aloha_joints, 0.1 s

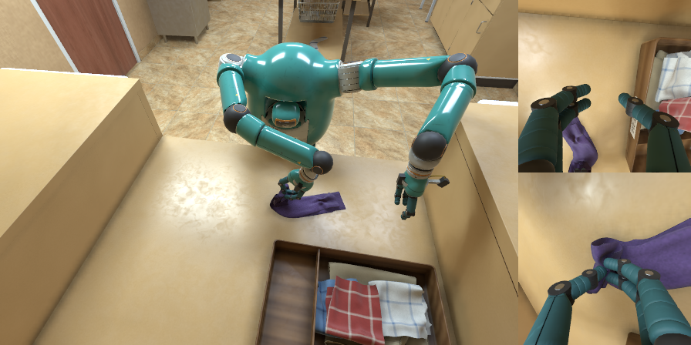R joints 110 8 -87 63 98 -105 -2, 426 54 59, -9 -44 -89, 16 88 -45, 0, tips 0 -6 143, 12 7 145, -12 8 145. L joints 129 90 -118 98 -75 74 27, 491 419 162, 12 7 -99, 99 -1 12, 39, tips 0 29 146, 12 -28 147, -12 -28 147. Torso joints 459. Base. Camera 1010 120 878, -62 -17 -77, -22 98 -5
[2.250, 1.573, -2.054, 1.708, -1.312, 1.284, 0.465, 0.31, 0.000, 0.029, 0.146, 0.012, -0.028, 0.147, -0.012, -0.028, 0.147, 1.926, 0.133, -1.514, 1.106, 1.714, -1.834, -0.038, 0.00, 0.000, -0.006, 0.143, 0.012, 0.007, 0.145, -0.012, 0.008, 0.145, 0.459, 0.000, 0.000, 0.000]

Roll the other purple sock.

[2.255, 1.577, -2.052, 1.710, -1.313, 1.288, 0.465, 0.31, 0.000, 0.028, 0.146, 0.012, -0.028, 0.147, -0.012, -0.027, 0.147, 1.961, 0.077, -1.580, 1.031, 1.748, -1.819, -0.095, 0.00, 0.000, 0.010, 0.134, 0.012, -0.005, 0.139, -0.012, -0.007, 0.138, 0.458, 0.000, 0.000, 0.000]
